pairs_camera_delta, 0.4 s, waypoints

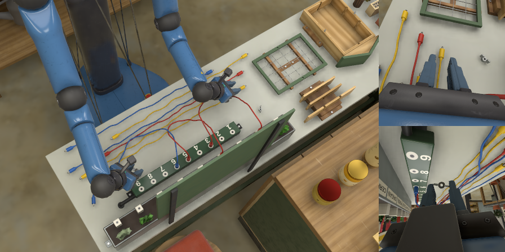R -194 159 1572, 34 -13 93, -83 -50 23, 29. L 181 -153 1759, 60 -14 79, 55 78 -28, 26. Base. Camera 1620, 6 -37 -93

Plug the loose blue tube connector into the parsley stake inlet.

R: position x=+32 y=-2 z=-17 rotation rx=-14.2 ry=-15.6 rz=-13.0 grip=-2 | L: position x=+0 y=+0 z=+0 | base forward=+0 left=+0 turn_left=+0.0
